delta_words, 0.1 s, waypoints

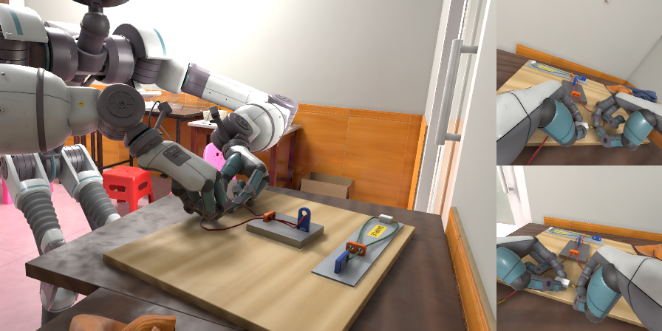R -59 281 716, 26 92 29, 80 -5 -59, 0, tips 24 47 133, 28 66 135, 9 56 79. L -26 267 764, -41 55 -73, -87 0 49, 0, tips 22 -43 153, 24 -73 154, 9 -55 79. Base. Camera 1078, 1 24 97, 100 -6 0

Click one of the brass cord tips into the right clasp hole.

R right 1 up 1 away 1 tipaway 0t501504498i501496497m500500500 L down 1 cw 1 close 1t501484495i503516494m500499499
